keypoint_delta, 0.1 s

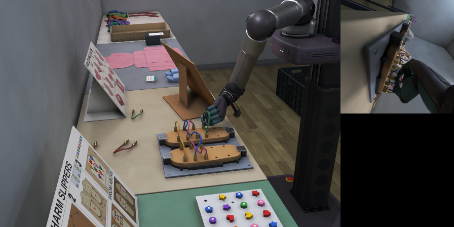R 91 626 1268, -92 34 -21, 21 -3 -98, 0, tips 18 39 105, 19 52 107, 6 43 67, -10 40 60, -21 39 54. Base. Camera 689, -2 42 91, 100 4 0

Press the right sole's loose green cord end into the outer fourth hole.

R501505500500501501500502501t502518488i504484488m500500498r500501498l500501498 B500500500
